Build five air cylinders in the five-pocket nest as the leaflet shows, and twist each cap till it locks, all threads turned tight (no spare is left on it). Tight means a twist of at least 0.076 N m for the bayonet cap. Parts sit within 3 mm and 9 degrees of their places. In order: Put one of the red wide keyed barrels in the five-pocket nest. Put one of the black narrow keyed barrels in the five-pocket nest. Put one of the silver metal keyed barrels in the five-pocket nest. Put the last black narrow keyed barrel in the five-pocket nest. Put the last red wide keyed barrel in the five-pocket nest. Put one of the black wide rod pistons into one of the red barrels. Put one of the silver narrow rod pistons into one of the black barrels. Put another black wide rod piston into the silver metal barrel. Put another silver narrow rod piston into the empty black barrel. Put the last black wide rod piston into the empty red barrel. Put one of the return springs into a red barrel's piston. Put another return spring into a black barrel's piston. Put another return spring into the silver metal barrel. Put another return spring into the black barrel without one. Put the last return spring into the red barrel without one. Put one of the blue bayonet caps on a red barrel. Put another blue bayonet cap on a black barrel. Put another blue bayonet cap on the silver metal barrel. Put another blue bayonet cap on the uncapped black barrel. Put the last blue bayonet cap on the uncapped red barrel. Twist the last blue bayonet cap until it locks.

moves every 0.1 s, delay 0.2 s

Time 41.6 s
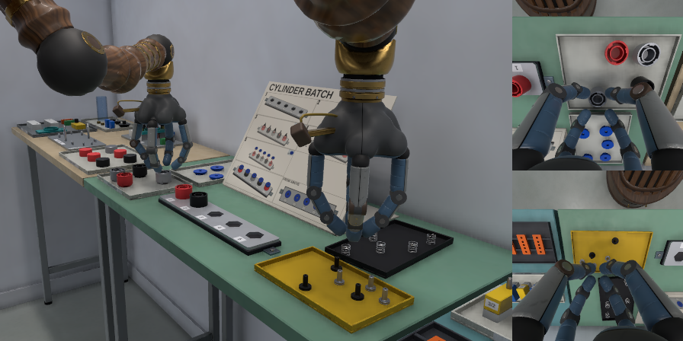C515 R535563412500600500515500599018t500481679i518500678m500519679r482500678e500480315 L438577555500600500401500515046t500533679i533500678m500467678r467500679e422509452

L499513501
L499512501500500500500
L499509500e501499501
hold
hold
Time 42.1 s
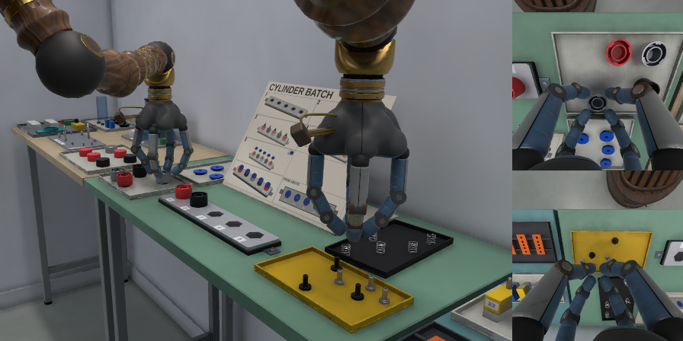C515 R534563412500600500515500599018t500481679i518500678m500519679r482500678e500480315 L439581555500600500401500515046t500533679i533500678m500467678r467500679e421510453

hold
Lt500495500i496500500m500504500r504500500
L498500500
Lt500495500i496500500r504500500
L499500500t500496500i496500500m500504500r504500500
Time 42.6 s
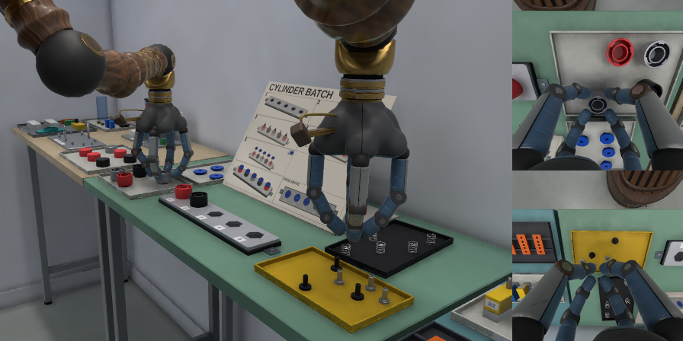C515 R534563412500600500515500599018t500481679i518500678m500519679r482500678e500480315 L439583555500600500401500515042t500530679i531500679m500469678r468500679e422509453

Lt500500499i496500500m500499500r504500500
Lt500496498i495500498m500505498r505500498
Lt500491496i489500494m500512494r511500494
Lt500488494i484499491m500518491r516500491
L498496500
L498489501
L501480498500501500500t500490495
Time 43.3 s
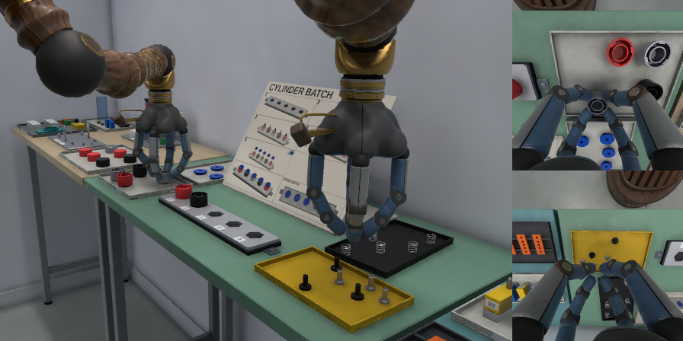C515 R535563412500600500515500599018t500481679i518500678m500519679r482500678e500480315 L439583555500600500401500515035t500526678i527500678m500472678r473500678e422509453

L504472492500502500500
L510472481500503500500e506491485
L517478469499505500500e504490476
L522487461499506500500e498492470
L523494458500506501500e494493468
